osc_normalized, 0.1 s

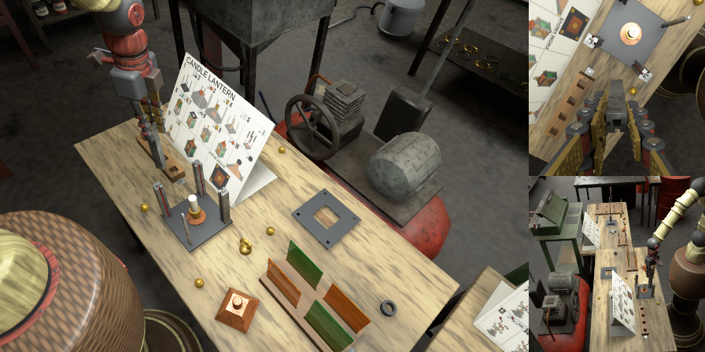R 433 94 315, 0 2 -100, -92 -40 0, 21. Camera 139 -424 863, 51 34 -79, 61 -79 6

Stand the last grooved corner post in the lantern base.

[-0.061, -0.124, 0.030, -0.003, 0.000, -0.151, 0.82]
